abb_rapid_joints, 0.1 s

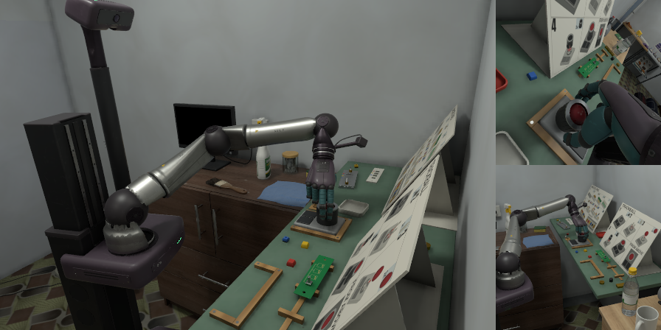R joints -58 70 -89 59 35 96 84, 598 152 60, 1 0 -100, -1 -100 0, 67, tips 15 6 125, 23 87 126, 7 88 125, -10 40 66, -21 39 59. Torso joints 542. Base. Camera 630 -694 501, -27 90 -34, 96 27 -6
MoveAbsJ [-57.9,69.8,-88.5,59.1,34.6,95.6,83.5], vmax, fine, tool0;
g_MoveTo 66.5;
Set_thumb [15.3,5.8,124.5];
Set_index [23.4,87.2,125.5];
Set_middle [6.5,87.5,125.0];
Set_ring [-9.7,40.4,65.6];
Set_little [-21.3,39.3,59.3];
Set_torso [542.3];
Set_base [0.0,0.0,0.0];

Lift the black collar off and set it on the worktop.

MoveAbsJ [-57.4,69.9,-88.3,58.5,34.6,96.2,83.6], vmax, fine, tool0;
Set_thumb [15.5,6.0,124.6];
Set_index [23.3,87.0,125.5];
Set_ring [-9.8,40.3,65.3];
Set_little [-20.7,38.6,58.6];
